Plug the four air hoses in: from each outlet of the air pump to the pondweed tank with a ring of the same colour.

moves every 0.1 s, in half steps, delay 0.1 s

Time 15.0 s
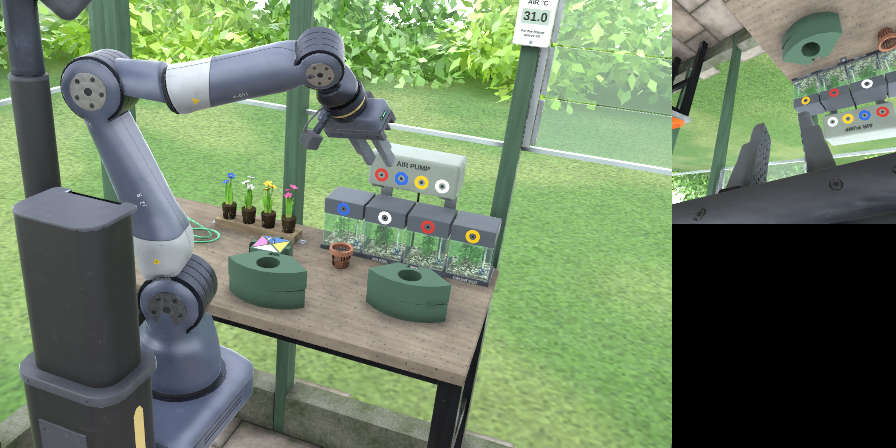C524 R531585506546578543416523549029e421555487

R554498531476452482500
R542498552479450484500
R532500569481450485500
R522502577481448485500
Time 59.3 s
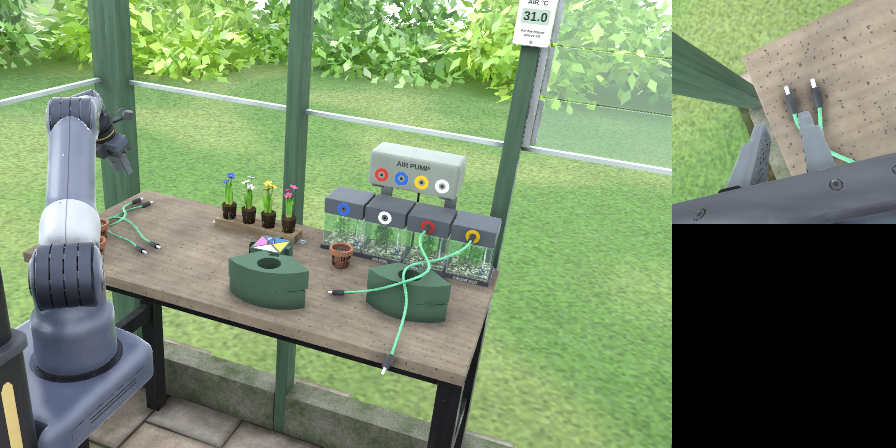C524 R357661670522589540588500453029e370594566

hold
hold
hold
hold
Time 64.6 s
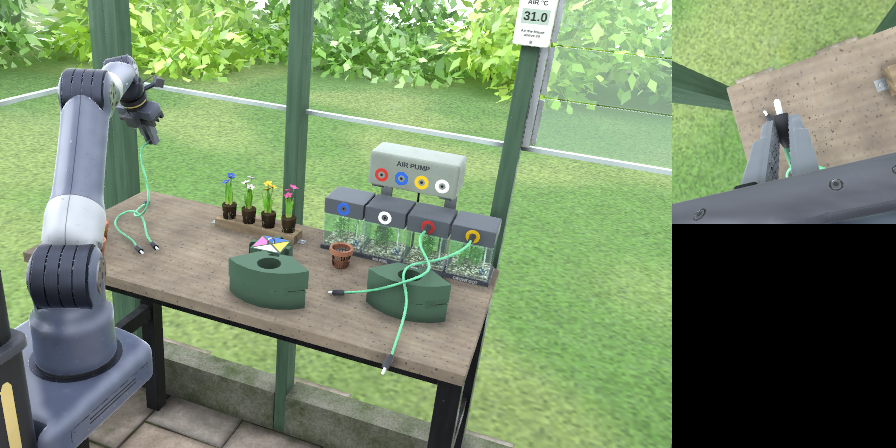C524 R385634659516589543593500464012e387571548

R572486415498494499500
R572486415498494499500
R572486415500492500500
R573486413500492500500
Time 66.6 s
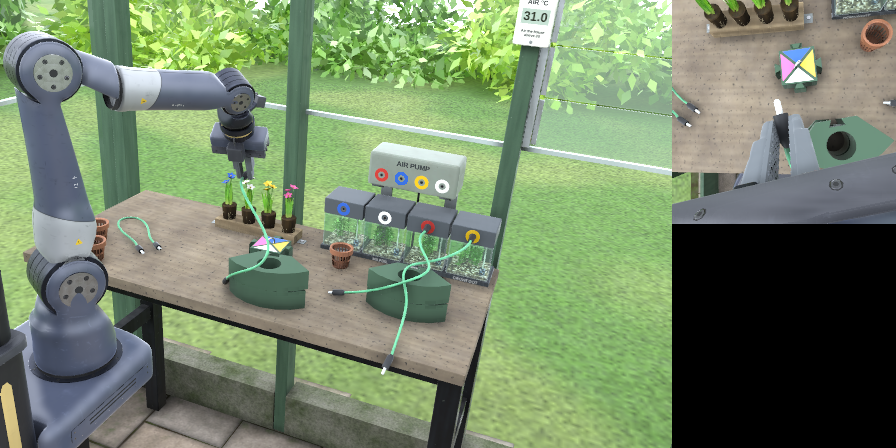C524 R463620568503589546600501492012e394552493

R570490418498492499500
R575490418498492499500
R578490420
R586494439498502499500
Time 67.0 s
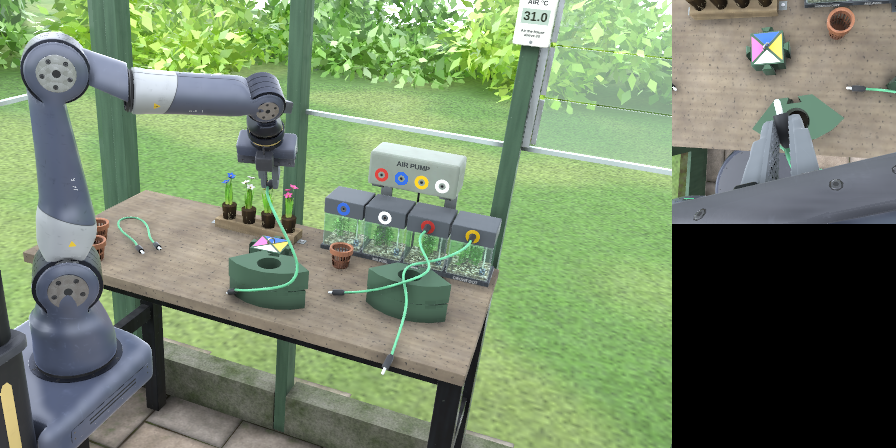C524 R479618551501589546600500497012e401552495

R600500467498510499500
R601508505498518499500
R593514542500528500500
R583518568500532500500
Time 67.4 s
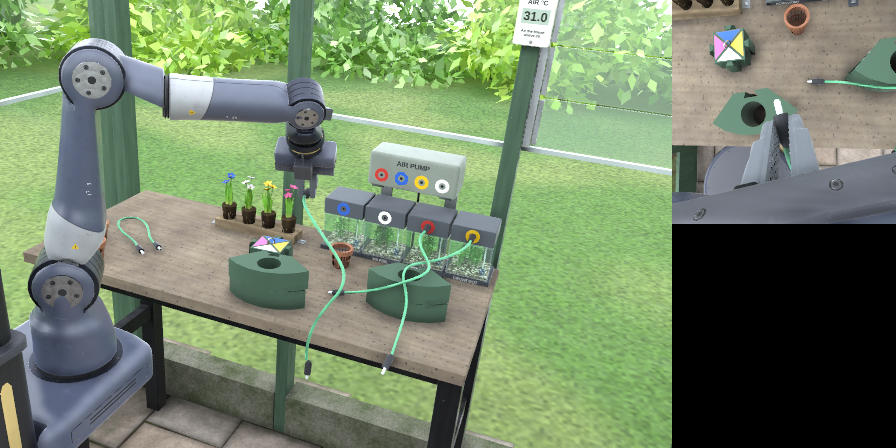C524 R499618546505589545599501488012e417555499

R574522584500534500500
R568526590501534498500
R562528589501530498500
R557534586501524498500
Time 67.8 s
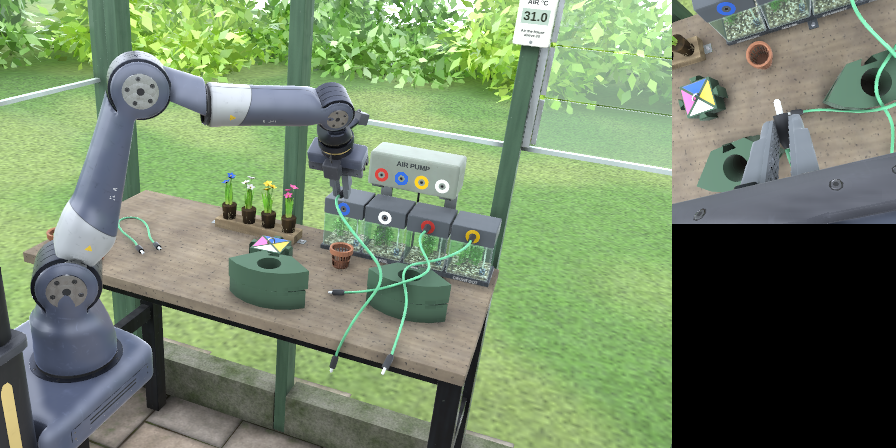C524 R515624564516589542593501464012e430561508

R551544584501518498500
R542556580
R531566571501498498500
R521572563500490500500
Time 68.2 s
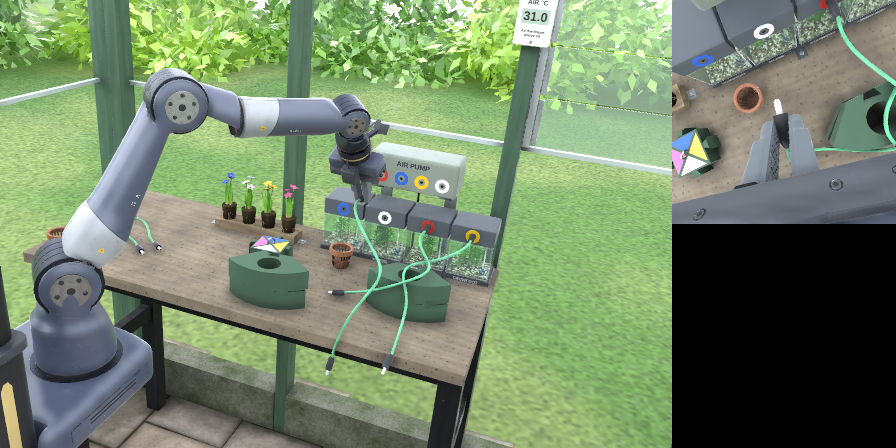C524 R526635581520589540589500455012e441570519

R515576557500484500500
R511574553503484499500
R510562547503488499500
R509548537500492500500
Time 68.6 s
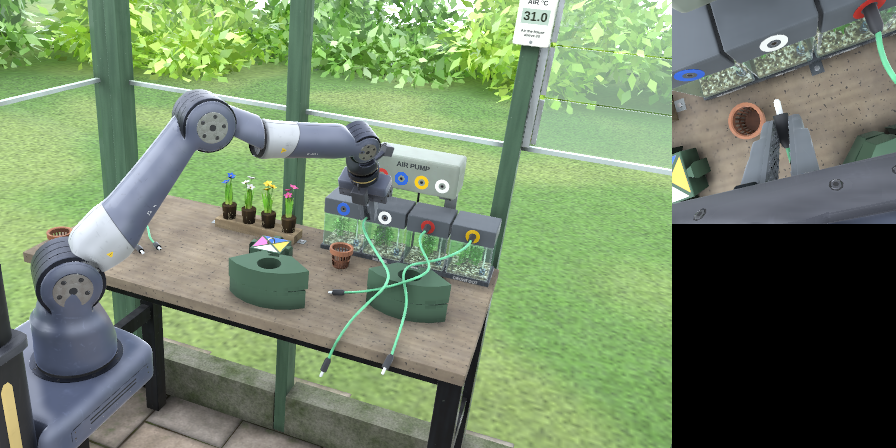C524 R529651593516589543593501465012e450580526

R506534529
R505520519
hold
hold
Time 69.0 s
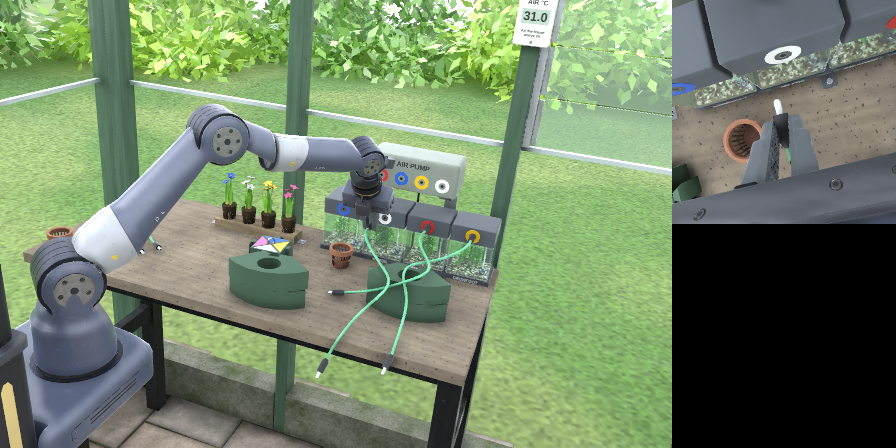C524 R531658599514589543594501467012e453585530

hold
hold
hold
R497498498
hold
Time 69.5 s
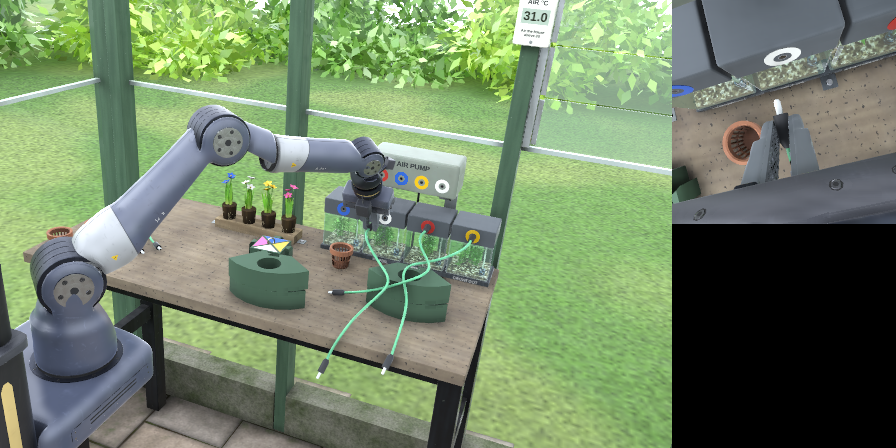C524 R531657598515589543594501467012e453585530

R496498500
hold
hold
R507496504
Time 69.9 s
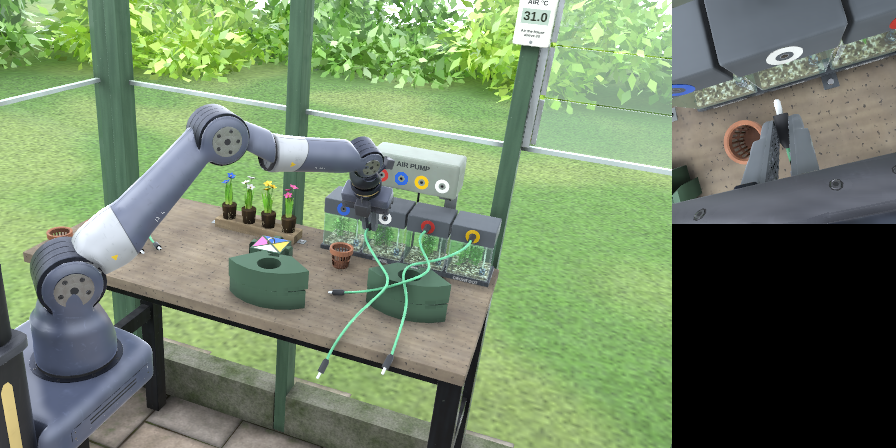C524 R531657599515589543594501467012e452585530

R517494510501500498500
R525494517
R524494518
R520496518
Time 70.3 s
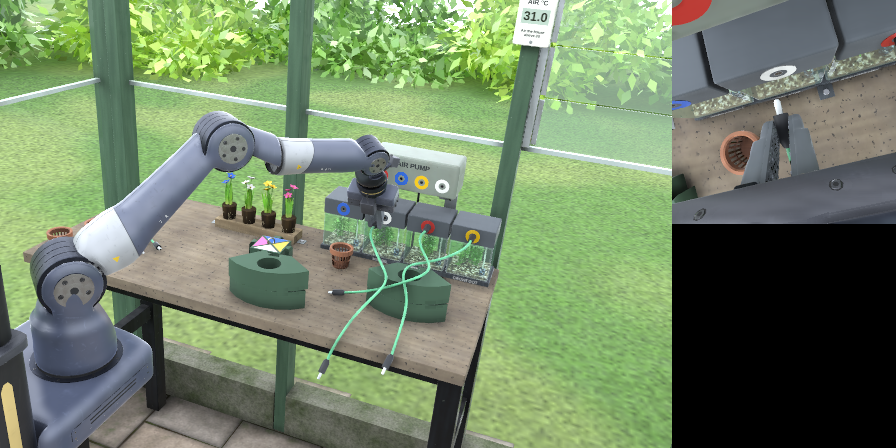C524 R535657602515589543594500467012e456590532

R513496514
R508496514501500498500
R504496514
R502496513
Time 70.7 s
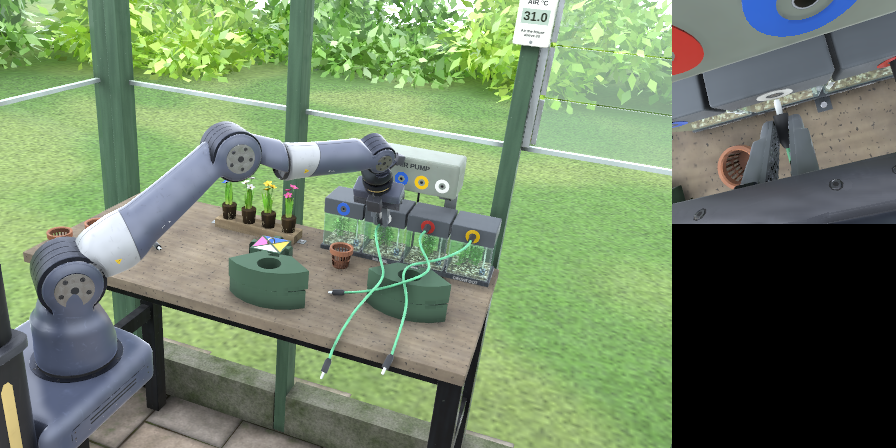C524 R538656605516589543594500467012e458594534

R501498510
R501498505
hold
hold
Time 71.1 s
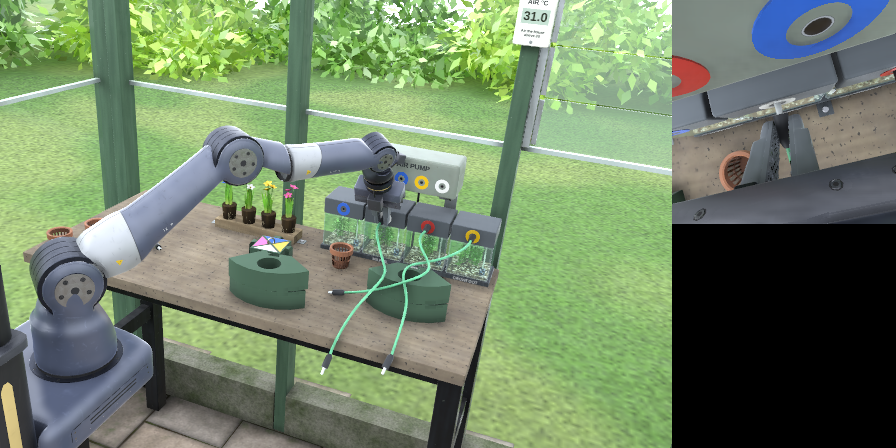C524 R538656606515589543594500467012e459596535

hold
R501498510503500499500
R506498517
R508498523504500498500
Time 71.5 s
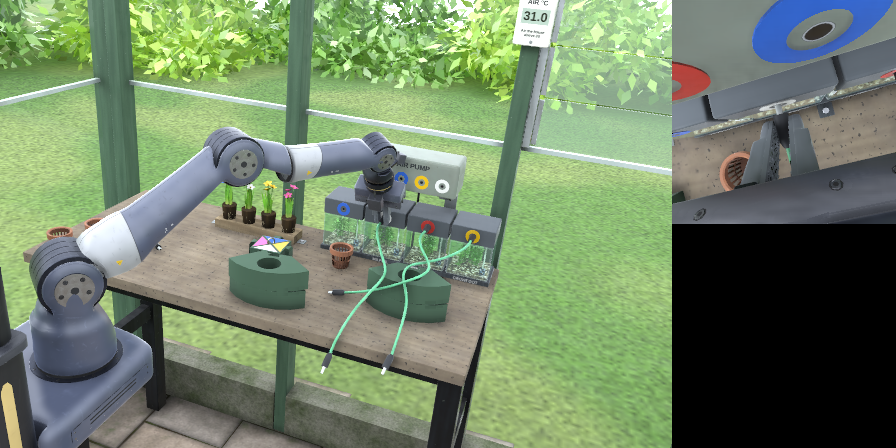C524 R539657608515589543594500467012e459598536

R508496526
R510498531506502497500
R512498532
R510498527507500495500
